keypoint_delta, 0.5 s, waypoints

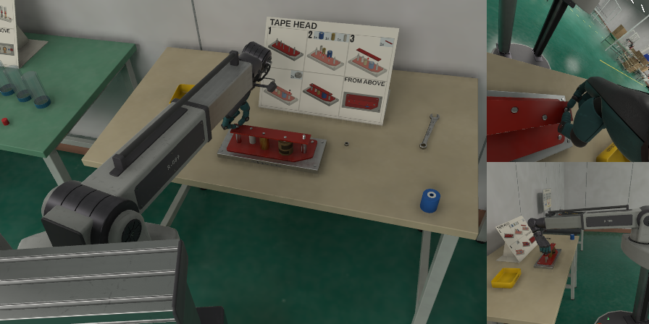R -115 975 1113, 2 100 6, -82 5 -58, 0, tips 18 35 104, 19 59 103, 7 33 70, -8 28 65, -17 31 57. Base. Camera 1058, -7 71 70, 100 10 0

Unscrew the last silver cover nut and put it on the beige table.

R506495508500501464486499504t500496500i499506502m500503513r499503512l500501509 B500500500
